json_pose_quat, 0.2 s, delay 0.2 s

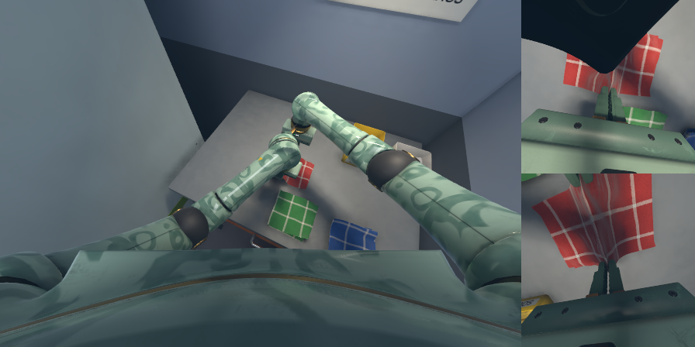R 548 -134 872, 1 2 -100, 45 90 2, 5. L 435 -80 876, 27 -10 -96, -43 -90 -3, 3. Base. Head 0 60. Camera 109 0 1434, 50 0 -87, 0 -100 0
{"right": {"position": [0.548, -0.134, 0.872], "rotation": [0.002, 0.229, 0.973, 0.010], "gripper": 0.005}, "left": {"position": [0.435, -0.080, 0.876], "rotation": [0.016, 0.964, -0.221, 0.146], "gripper": 0.003}, "base": [0.000, 0.000, 0.000], "head": [-0.001, 1.049]}

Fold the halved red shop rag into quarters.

{"right": {"position": [0.548, -0.134, 0.896], "rotation": [0.006, 0.227, 0.974, 0.020], "gripper": 0.007}, "left": {"position": [0.434, -0.080, 0.900], "rotation": [0.005, 0.964, -0.220, 0.148], "gripper": 0.001}}
